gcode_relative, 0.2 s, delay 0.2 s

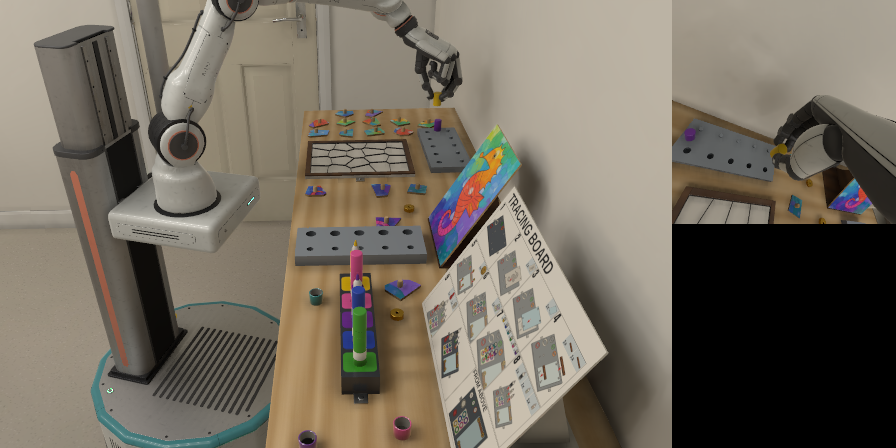R 627 442 208, 5 2 -100, 100 7 5, 13, tips 21 49 176, 34 84 178, 8 83 177, -14 61 79, -31 59 72. Base. Camera 824 -1187 766, -25 82 -52, 96 28 -2

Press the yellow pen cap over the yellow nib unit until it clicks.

G91 G1 X-4.0 Y-48.4 Z0.3 A0.1 B0.0 C1.0 S0.0
